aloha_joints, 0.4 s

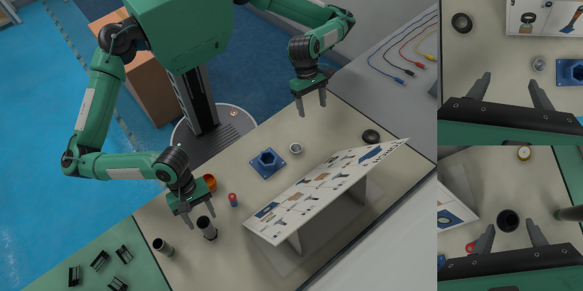R joints 55 48 -47 105 -129 93 47, 659 -306 117, 42 -4 -91, -10 -100 -1, 59. L joints 51 44 -50 126 -129 101 56, 543 198 121, 42 -5 -91, -11 -99 0, 73. Torso joints 582. Base. Camera 946 -290 868, -52 17 -84, 51 85 -15
[0.898, 0.773, -0.868, 2.202, -2.248, 1.758, 0.974, 0.66, 0.952, 0.830, -0.823, 1.835, -2.246, 1.615, 0.824, 0.54, 0.582, 0.000, 0.000, 0.000]

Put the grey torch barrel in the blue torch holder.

[0.898, 0.774, -0.867, 2.202, -2.248, 1.758, 0.974, 0.66, 0.952, 0.811, -0.832, 1.785, -2.263, 1.581, 0.801, 0.54, 0.582, 0.000, 0.000, 0.000]
